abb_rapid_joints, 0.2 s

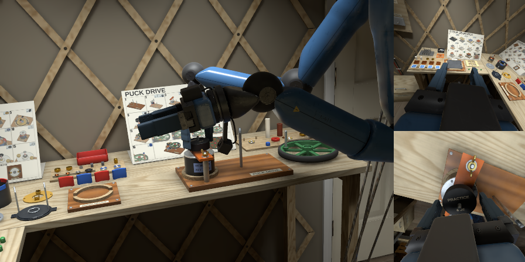R joints -4 28 76 0 -104 30, 598 -183 133, 0 0 -100, -45 -90 0, 92. L joints 25 -17 137 0 -42 0, 482 402 344, 89 41 -20, 42 -91 0, 56. Torso joints 796. Base. Camera 135 1076 531, 33 -91 -26, -94 -33 -7
T_ROB_R: MoveAbsJ [-3.6,27.7,76.4,-0.1,-103.9,30.0], vmax, fine, tool0;
T_ROB_R: g_MoveTo 92.5;
T_ROB_L: MoveAbsJ [25.0,-16.7,136.9,0.0,-41.7,-0.2], vmax, fine, tool0;
T_ROB_L: g_MoveTo 56.0;
Set_torso [795.6];
Set_base [0.0,0.0,0.0];

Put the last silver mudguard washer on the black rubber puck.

T_ROB_R: MoveAbsJ [-3.5,28.6,80.9,-0.1,-109.4,29.9], vmax, fine, tool0;
T_ROB_R: g_MoveTo 52.5;
Set_base [0.2,0.0,0.0];
